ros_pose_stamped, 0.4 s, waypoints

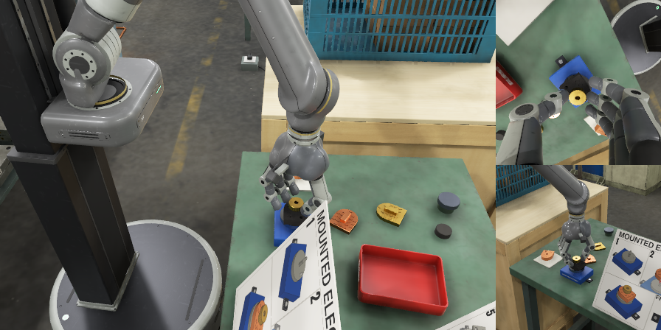R 534 -163 911, -2 2 -100, -83 56 3, 31, tips 0 -29 176, 30 27 178, 0 25 178, -30 26 178. Base. Camera 535 -818 1586, -12 74 -66, 99 14 -2
pose: {position: {x: 0.5336, y: -0.1629, z: 0.9107}, orientation: {x: 0.468, y: -0.884, z: -0.013, w: 0.005}}
gripper: {position: 0.0307}
thumb: {thumb_x: 0.0000, thumb_y: -0.0291, thumb_z: 0.1757}
index: {index_x: 0.0303, index_y: 0.0265, index_z: 0.1777}
middle: {middle_x: 0.0000, middle_y: 0.0250, middle_z: 0.1778}
ring: {ring_x: -0.0303, ring_y: 0.0255, ring_z: 0.1779}
base: {forward: 0.0000, left: 0.0000, turn_left: 0.000}

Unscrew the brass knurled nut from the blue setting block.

pose: {position: {x: 0.5328, y: -0.1629, z: 0.9105}, orientation: {x: 0.531, y: -0.847, z: -0.014, w: 0.008}}
gripper: {position: 0.0285}
thumb: {thumb_x: 0.0000, thumb_y: -0.0274, thumb_z: 0.1759}
index: {index_x: 0.0303, index_y: 0.0254, index_z: 0.1777}
middle: {middle_x: 0.0000, middle_y: 0.0230, middle_z: 0.1781}
ring: {ring_x: -0.0303, ring_y: 0.0239, ring_z: 0.1779}
base: {forward: 0.0001, left: 0.0000, turn_left: 0.000}
